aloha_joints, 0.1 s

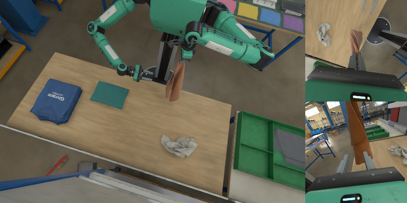R joints 36 47 -63 107 135 -45 -84, 455 -43 1149, -14 98 -15, 99 13 -8, 43. L joints 102 38 -78 119 108 -102 8, 451 122 1402, 0 0 -100, -97 -24 0, 3. Torso joints 891. Base. Camera 1034 64 2123, -38 -4 -93, -28 96 8
[1.788, 0.656, -1.353, 2.073, 1.889, -1.788, 0.138, 0.03, 0.634, 0.820, -1.102, 1.868, 2.359, -0.787, -1.460, 0.39, 0.891, 0.000, 0.000, 0.000]

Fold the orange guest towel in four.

[1.785, 0.654, -1.347, 2.071, 1.890, -1.792, 0.093, 0.05, 0.616, 0.797, -1.080, 1.853, 2.411, -0.820, -1.565, 0.39, 0.891, 0.000, 0.000, 0.000]
